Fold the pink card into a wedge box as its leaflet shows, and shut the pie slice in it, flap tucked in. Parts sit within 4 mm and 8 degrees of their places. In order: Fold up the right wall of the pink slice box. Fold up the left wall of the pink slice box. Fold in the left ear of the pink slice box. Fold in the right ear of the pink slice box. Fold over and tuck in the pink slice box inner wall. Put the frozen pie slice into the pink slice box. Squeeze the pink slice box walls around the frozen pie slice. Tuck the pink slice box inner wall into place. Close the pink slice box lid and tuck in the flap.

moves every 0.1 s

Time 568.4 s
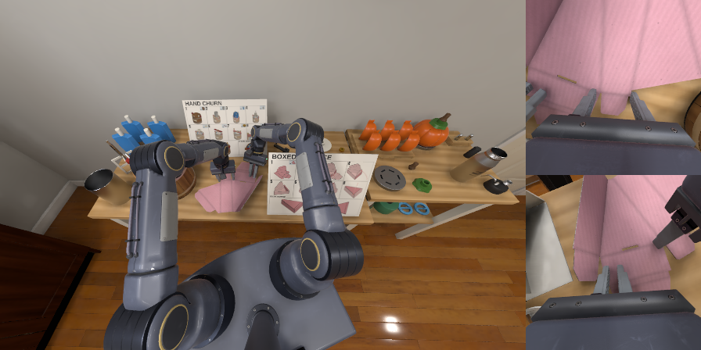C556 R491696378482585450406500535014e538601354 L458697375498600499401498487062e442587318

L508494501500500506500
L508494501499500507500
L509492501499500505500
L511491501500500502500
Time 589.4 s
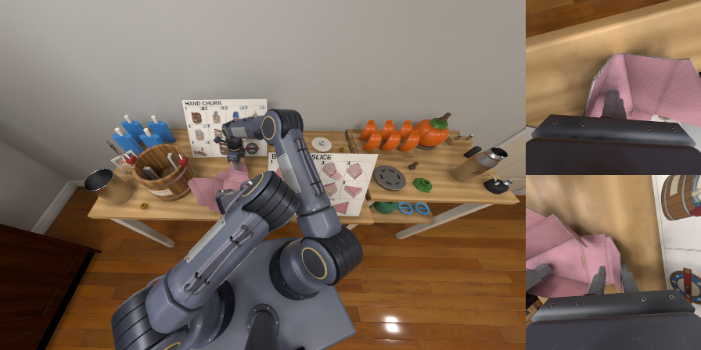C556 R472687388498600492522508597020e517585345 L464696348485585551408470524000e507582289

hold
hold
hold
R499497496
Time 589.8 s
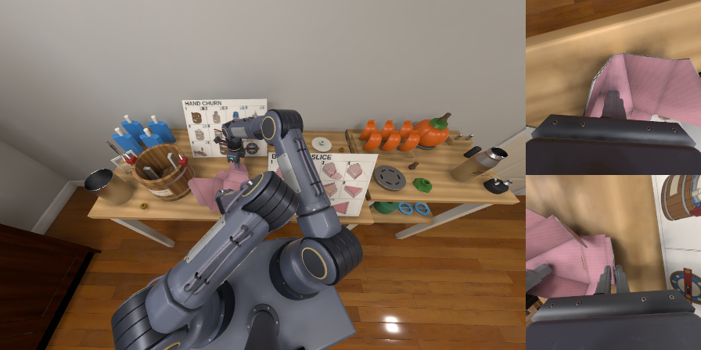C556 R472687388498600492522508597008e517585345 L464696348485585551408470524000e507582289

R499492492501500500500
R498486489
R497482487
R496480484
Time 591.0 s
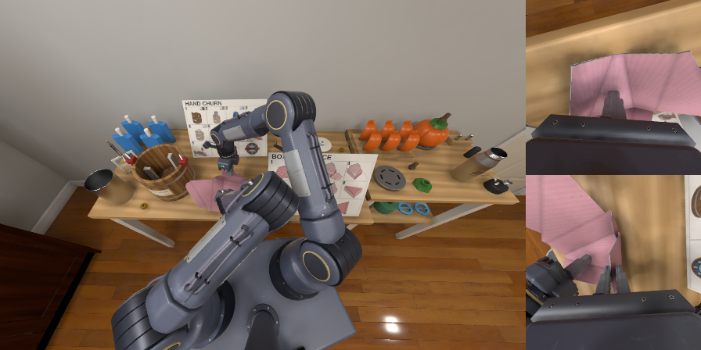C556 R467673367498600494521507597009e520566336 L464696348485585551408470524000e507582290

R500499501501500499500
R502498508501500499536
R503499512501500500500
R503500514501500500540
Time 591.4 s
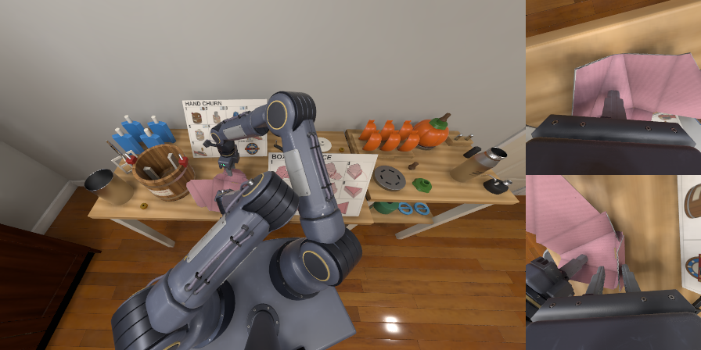C556 R468672371499600496522505598038e520567336 L464696348485585551408470524000e507582290

R503501515501500500529
R503502514501500500530
R503504514502500500500
R503505513502500500516
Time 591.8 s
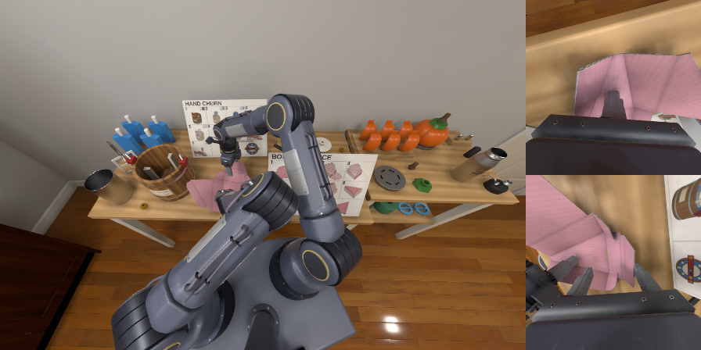C556 R469674377499600497521503598082e520570338 L464696348485585551408470524000e507582290

R503506514
R504510515501500499516
R504517517502500499500
R503517514
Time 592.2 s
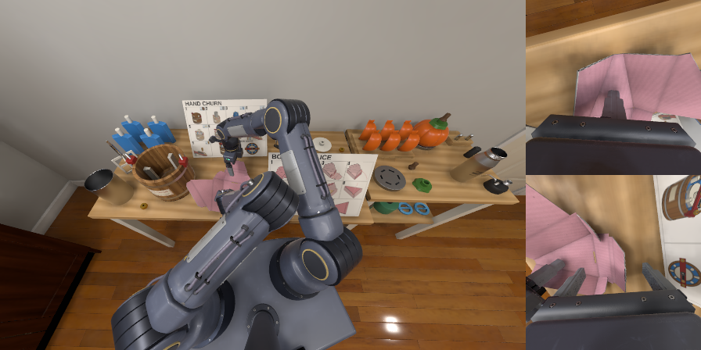C556 R471678383500600499522501598105e519574341 L464696348485585551408470524000e507582290

hold
R500501501501500500500
hold
hold
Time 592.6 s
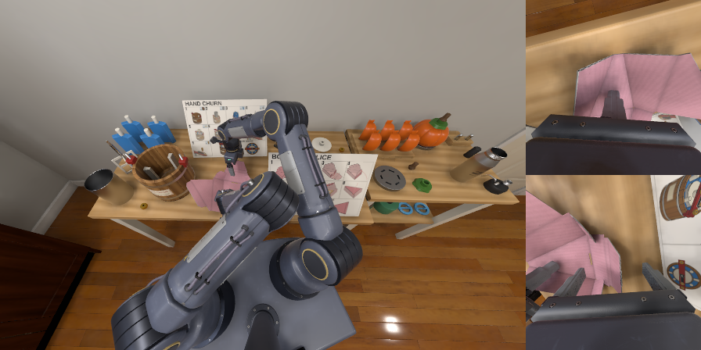C556 R471680385500600500522500598105e518576342 L464696348485585551408470524000e507582290

R500517499
R500533499
R500538499e494525510
R499531498501500500497
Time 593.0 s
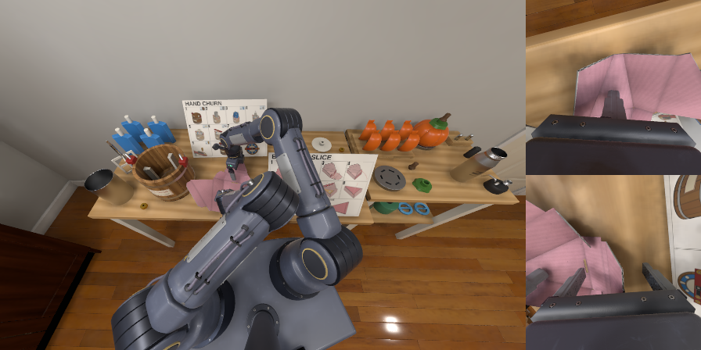C556 R471693385500600500522500598105e516583344 L464696348485585551408470524000e507582290

R497519490
R496507481
R495498477500500500493
R495493478500500500486
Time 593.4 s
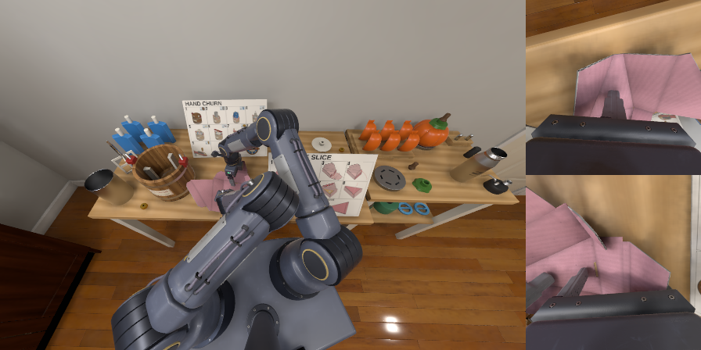C556 R470696378500600501522499598091e514583343 L464696348485585551408470524000e507583290

R496488482
R497485482499500500488
R497485484
R497486486498499501486
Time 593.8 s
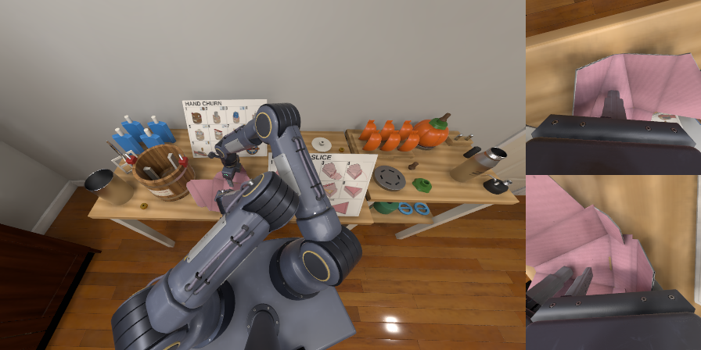C556 R468690371500600500522500598072e513576340 L464696348485585551408470524000e507583290

R497490488497499501500
R498494489497500501481
R498498491497500500500
R499500494497500500474
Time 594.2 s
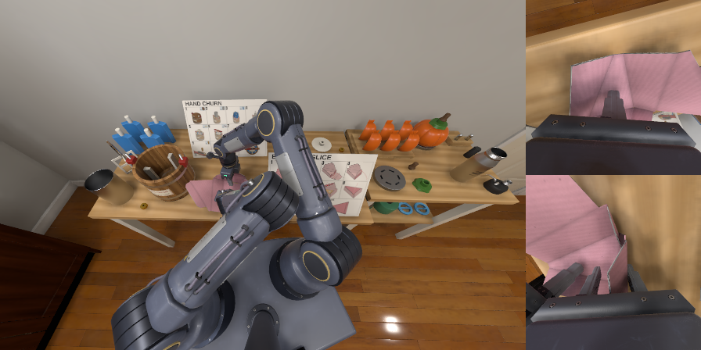C556 R467688367499600496521504598039e515574339 L464696348485585551408470524000e507582290

R500499501
R502497506498500501477
R502496508
R501496507499500500494
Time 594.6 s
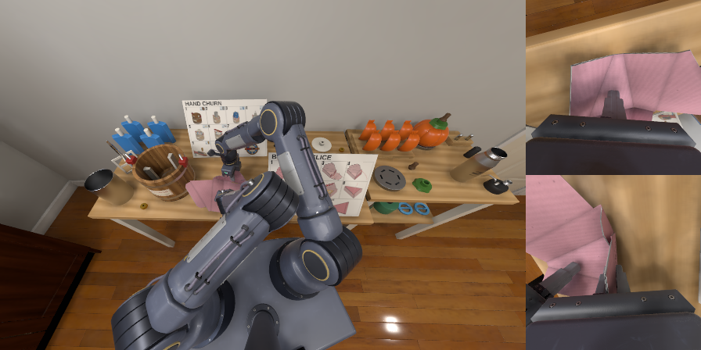C556 R468687370498600494521506597004e516575340 L464696348485585551408470524000e507582290

R501497505500500500495
R500496503
hold
hold
hold
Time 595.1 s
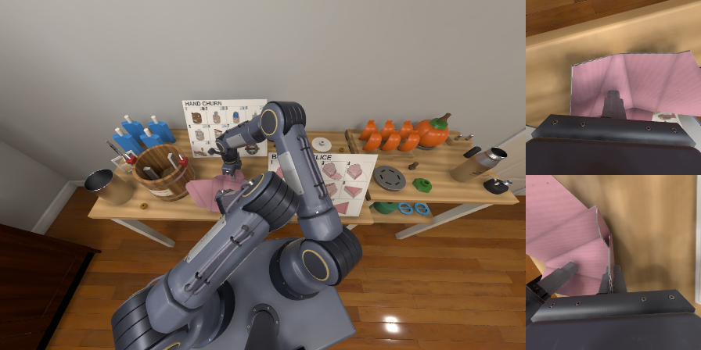C556 R468687371498600494522506597002e517576340 L464696348485585551408470524000e507582289

L501496500
L500487498500501500526
L498476486
L495468472500500499540
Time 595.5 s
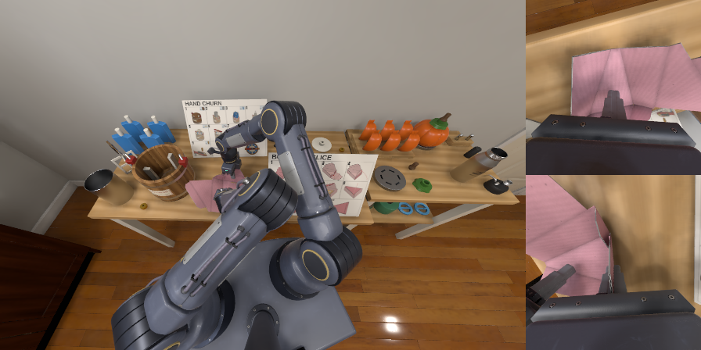C556 R468686371498600494521507597002e517575340 L464691346486585551408470524000e506577287

L494470465500499497540
L492478466500499494540
L490489467499499490540e485483498
R500500500 L489497468499499487540e479490512
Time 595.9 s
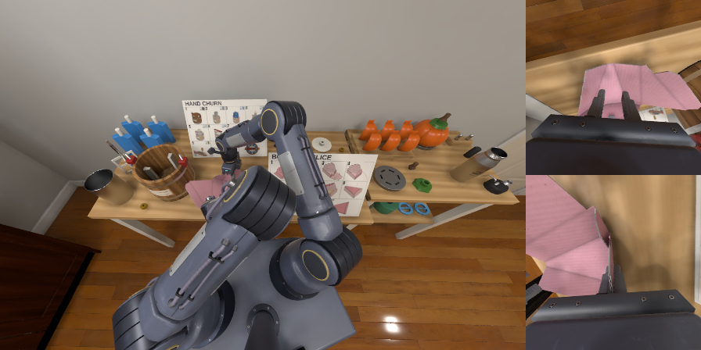C556 R468686371498600494521507597002e517575340 L461682332492586550405478523038e502566281

L489502469499499486540e474495523
L490506471500499485540e473503531
L493522478503500487540e488534542
L496535488507500491529e501563547
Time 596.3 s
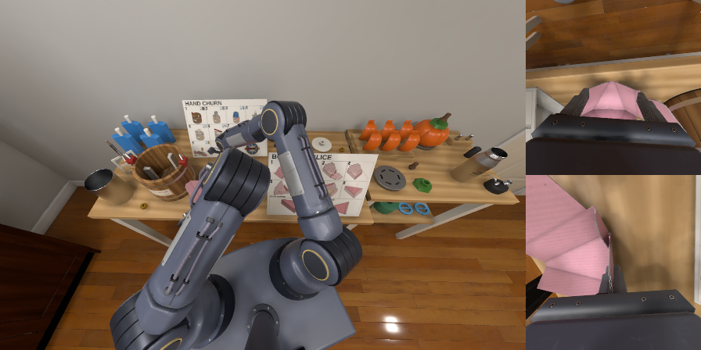C556 R469686371498600494521507597002e517575340 L457686322509586551403497522095e494569293

L499531501513500494500e505568540
L502517512518500495500e503558527
L504507518520501495500e501547519
L505503518518501496485
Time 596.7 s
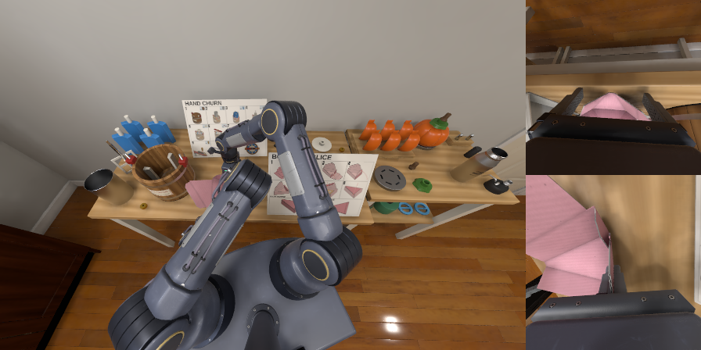C556 R468686371498600494521507597002e517575340 L457695325515571568402500522110e495594306

L504498513512500497500
L503494507505500499465
L504492505500500500500
L504493505498500500460
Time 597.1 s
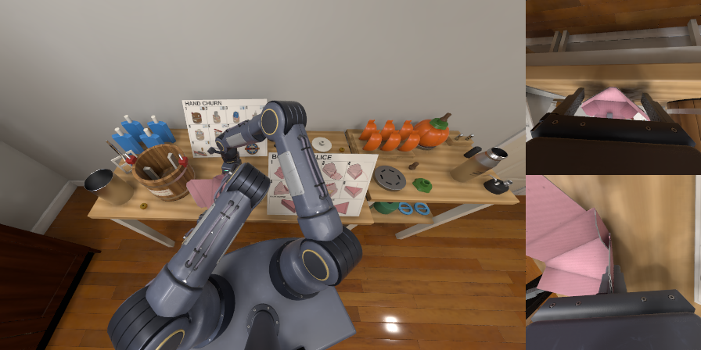C556 R468686371498600494521507597002e517575340 L458694329517563575403500522105e495597307

L503496505497500501490
L501500505496500501472
hold
hold
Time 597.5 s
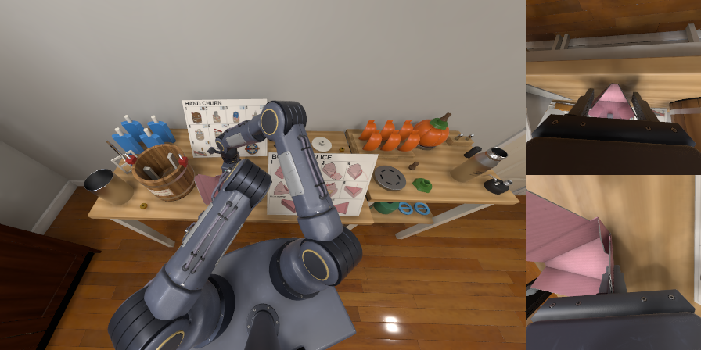C556 R468686371498600494522507597002e517575340 L459693331517567572403500522067e495592305

hold
L500499499500500500490
L500499499500500500490
L500500499500500500490
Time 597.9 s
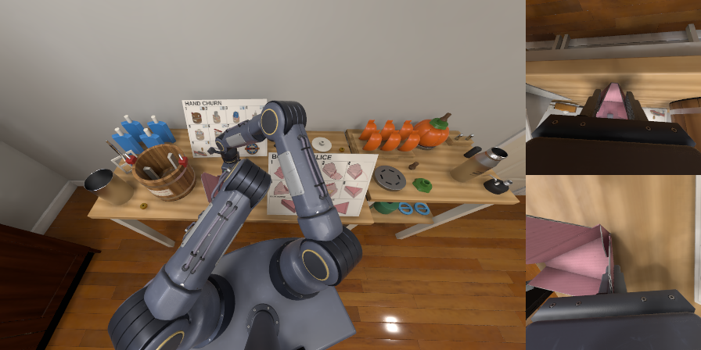C556 R468686371498600494522507597002e517575340 L459693331516567572403500522046e495592305

L500500499500500500490
L500500499500500500490
hold
L500499499500500500490
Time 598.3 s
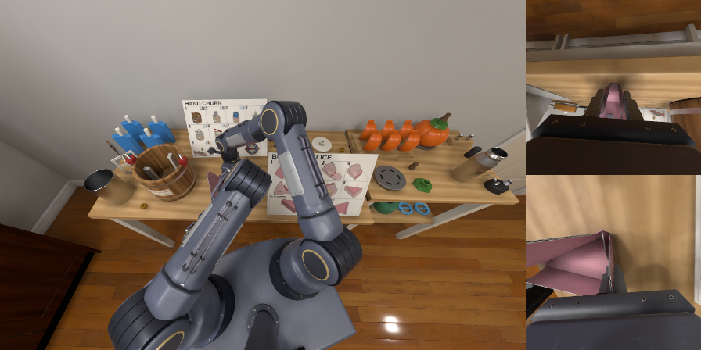C556 R468686371498600494521507597002e517575340 L459693331516567572403500522030e495592305

L500499499500500500490
L500499499500500500496
hold
R500499499500500500518
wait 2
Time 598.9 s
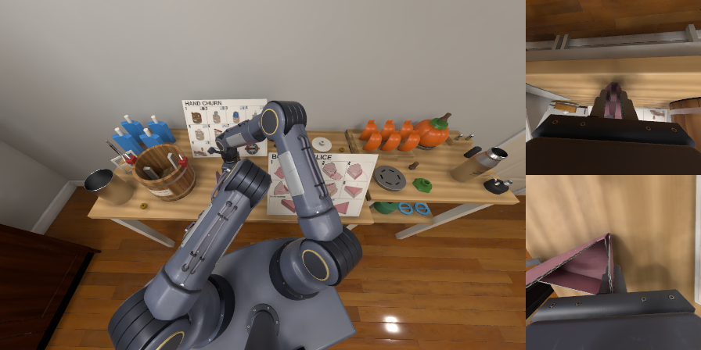C556 R468686371498600493521507597002e517575340 L459692331516567572403500522024e495591305

R500500499
hold
hold
R500496500
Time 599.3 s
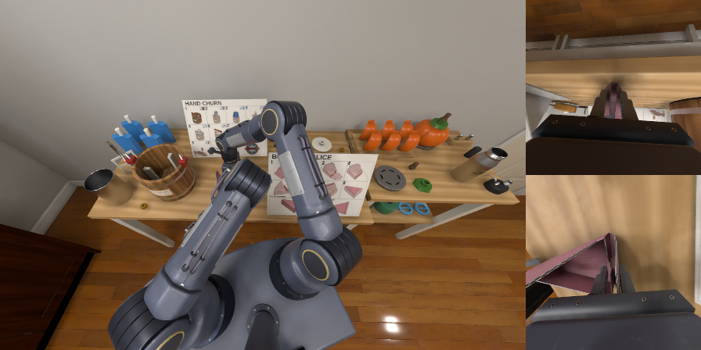C556 R468686371498600493521507597020e517576340 L459692331516567572403500522024e495591305

R501480503504500499500e504488495
R503464508507501498500
R505457517506501499500 L500500499
R507463527502501500490
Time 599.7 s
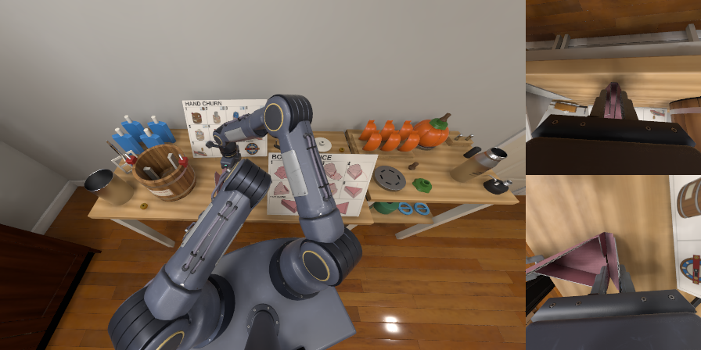C556 R470674375500600500522500598020e520569337 L460693331517567572403500522024e495592305

R508478537500500500500
R509493542500500500480
R509511538
R507524530
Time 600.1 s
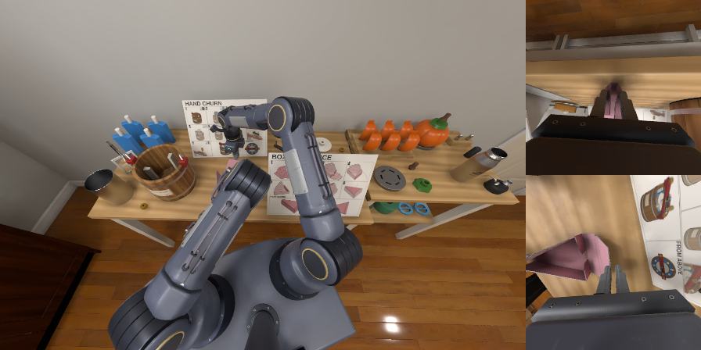C556 R473671391499600500523500597000e521575341 L459693331516567572403500522024e495592305

R504536514
R501541502
R499528496
Re500508503
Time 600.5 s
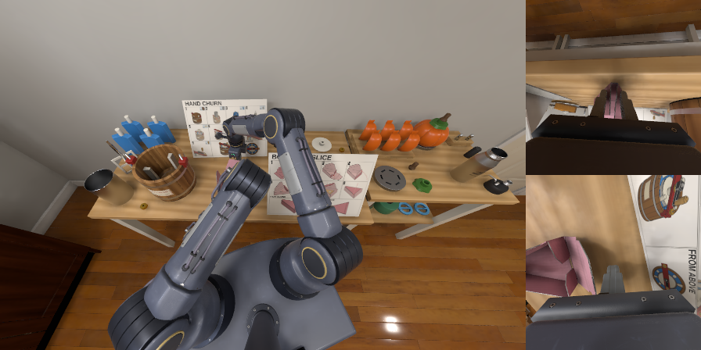C556 R474685395499600500522500597000e519584345 L459693331516567572403500522024e495592305

hold
hold
hold
hold
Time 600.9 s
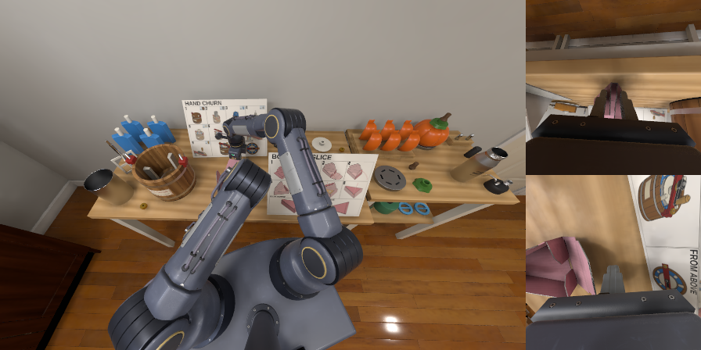C556 R474685395499600500523500597000e519584345 L459692331516567572403500522024e495591305

Le492496504
Le475487511
Le460481515
Le453480516
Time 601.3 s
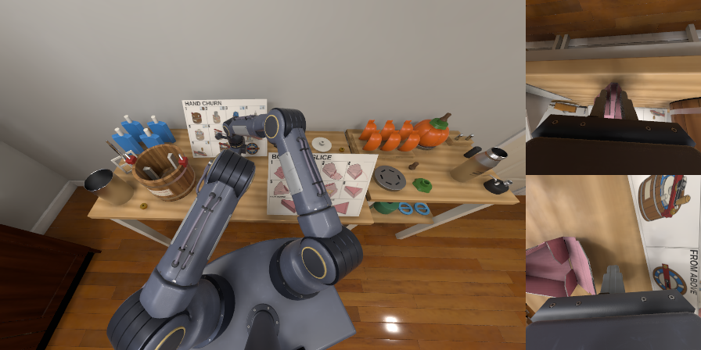C556 R474685395499600500523500597000e519584345 L459693331516567572403500522024e486587308

Le452483513
Le450486511
Le451489509
R500499499 Le463493506
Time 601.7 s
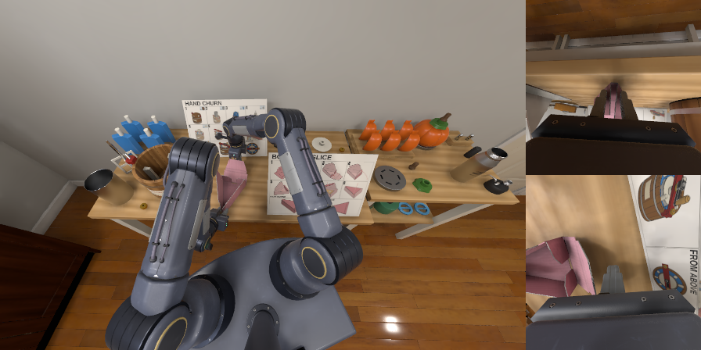C556 R474685395499600500523500597000e520584345 L459693331516567572402500522024e467581313

hold
hold
hold
hold
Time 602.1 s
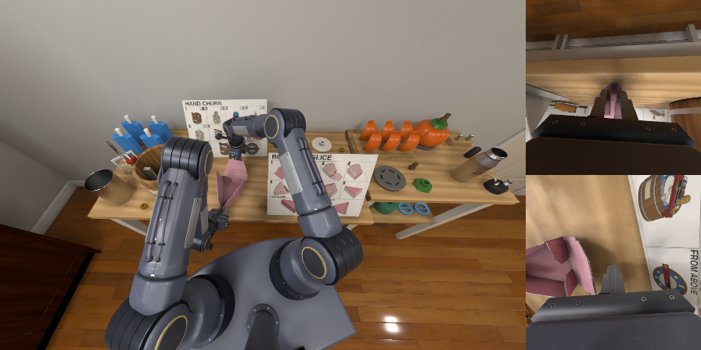C556 R474685395499600500523500597000e519584345 L459693331516567572403500522024e463581314

R497507486
R494513474500499499512
R493507472
R494496477500500500524
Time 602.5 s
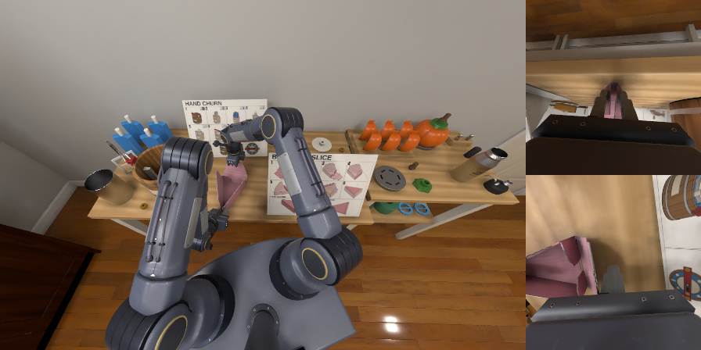C556 R472688386500600500522500598000e517582344 L460693331516567572403500522024e463580314

R496488482
R498485486500500500535
R498482489
R498481489
